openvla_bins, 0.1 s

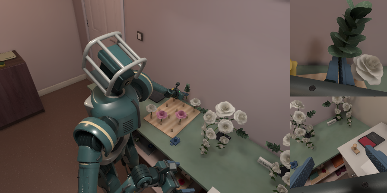R 155 326 783, 80 24 55, 33 58 -74, 110. L 354 -19 1655, 81 3 59, 49 52 -70, 4. Base. Camera 1147, 2 -79 -61

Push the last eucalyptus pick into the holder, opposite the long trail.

128 128 128 128 128 128 255 136 120 110 129 148 123 0 128 128 128
